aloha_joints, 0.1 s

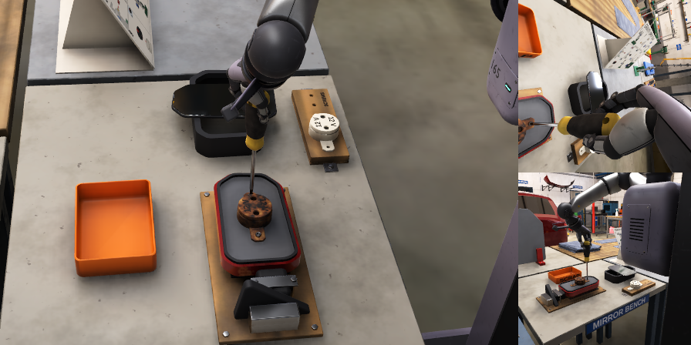R joints 122 10 50 93 107 96 -53, 458 -71 229, -28 -11 -95, 39 -92 -1, 26, tips 12 18 104, 20 56 105, 6 57 105, -8 36 46. Torso joints 809. Base. Camera 665 871 969, -17 -73 -67, -98 18 6
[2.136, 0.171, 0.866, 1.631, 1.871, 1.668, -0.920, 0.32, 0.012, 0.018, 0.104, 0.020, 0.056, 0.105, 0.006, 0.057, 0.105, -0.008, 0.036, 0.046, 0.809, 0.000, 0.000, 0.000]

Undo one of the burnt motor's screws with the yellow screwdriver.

[2.236, 0.282, 0.863, 1.959, 1.518, 1.421, -1.258, 0.13, 0.016, 0.045, 0.095, 0.019, 0.042, 0.100, 0.005, 0.044, 0.100, -0.008, 0.036, 0.046, 0.809, 0.000, 0.000, 0.000]
